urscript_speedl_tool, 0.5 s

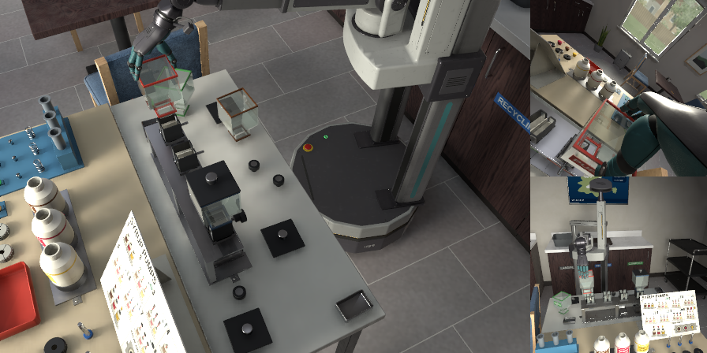R -314 934 1072, 1 100 -3, -90 0 -44, 93, tips 15 -6 123, 22 103 119, 4 103 123, -12 105 120, -28 97 101. Base. Camera 1322, -1 80 60, 100 1 0

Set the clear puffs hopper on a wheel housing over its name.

speedl(in_tool([0.039, -0.002, 0.027, 0.00, 0.00, 0.01]), a=5)
rq_move(38)
set_thumb([0.000, 0.000, 0.000])
set_index([0.000, 0.000, 0.000])
set_middle([0.000, 0.000, 0.000])
set_ring([0.000, 0.000, 0.000])
set_little([0.000, 0.000, 0.000])
set_base([0.000, 0.000, 0.000])
